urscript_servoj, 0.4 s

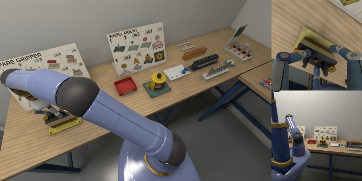R joints -60 44 -9 66 7 70 131, 381 477 101, -1 0 -100, 19 -98 0, 60, tips 0 -25 142, 39 23 147, -39 22 146. Torso joints 532. Base. Head -14 54. Camera 10 133 666, 57 -14 -81, -24 -97 0
servoj([-1.0553, 0.7737, -0.1496, 1.1514, 0.1215, 1.2289, 2.2832])
rq_move(147)
set_thumb([0.000, -0.025, 0.142])
set_index([0.039, 0.023, 0.147])
set_middle([-0.039, 0.022, 0.146])
set_torso([0.532])
set_base([0.000, 0.000, 0.0000])
set_head([-0.2455, 0.9432])

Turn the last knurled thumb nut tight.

servoj([-1.0567, 0.8016, -0.1502, 1.1024, 0.1221, 1.2495, 2.2938])
rq_move(121)
set_thumb([0.000, -0.047, 0.147])
set_index([0.039, 0.022, 0.147])
set_middle([-0.038, 0.023, 0.146])
set_base([0.000, 0.000, 0.0025])
